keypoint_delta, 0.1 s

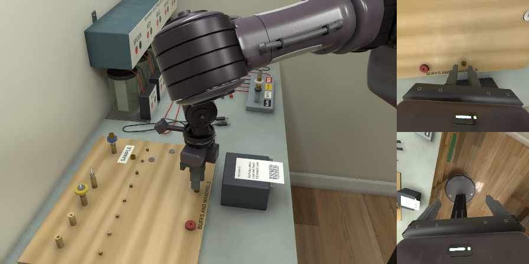R 461 312 856, 0 100 0, 95 0 30, 110. L 6 588 628, 0 100 0, 33 0 94, 23. Base. Camera 635, 1 58 82, 100 -1 0

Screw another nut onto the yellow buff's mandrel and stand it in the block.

R500500500499500501499500501 L499512502500500499500500499 B500500500
